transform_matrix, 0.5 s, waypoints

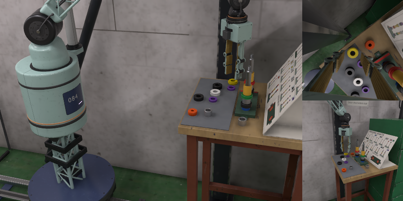R 776 396 925, 0 -1 -100, 85 -53 0, 59. Base. Camera 1267 -1086 1653, -47 73 -49, 86 51 -5
matrix: 0.533 0.846 0.000 0.776 0.846 -0.533 -0.005 0.396 -0.004 0.003 -1.000 0.925; gripper: 0.059
base: 0.000 0.000 0.000

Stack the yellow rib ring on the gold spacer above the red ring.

matrix: 0.534 0.846 0.001 0.776 0.846 -0.534 -0.004 0.396 -0.003 0.002 -1.000 0.893
